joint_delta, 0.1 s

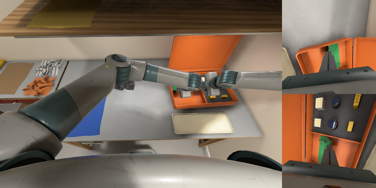R joints 85 65 -123 113 43 -42 -22, 578 -391 878, 43 7 -90, -90 -7 -44, 2. L joints 70 -16 -104 75 46 -77 14, 567 -255 876, 44 -7 -90, 90 7 43, 2. Torso joints 827. Base. Head 0 58. Camera 125 -4 1537, 53 0 -85, 0 -100 0

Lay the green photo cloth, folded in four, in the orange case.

R480510499512472501516498 L491496486510496498520499 T499 B500500500 E499500
